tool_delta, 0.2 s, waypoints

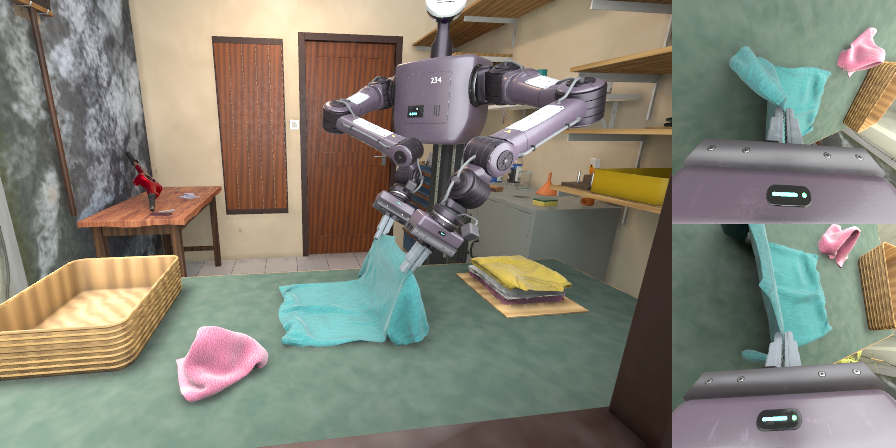R 126 293 930, -45 76 -47, -86 -51 0, 2. L 158 291 695, -53 85 2, -84 -52 -15, 3. Base. Camera 453, 0 27 96, 100 0 0

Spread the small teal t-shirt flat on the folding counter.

R485445508496500499498 L499444513496500500502 B500500500
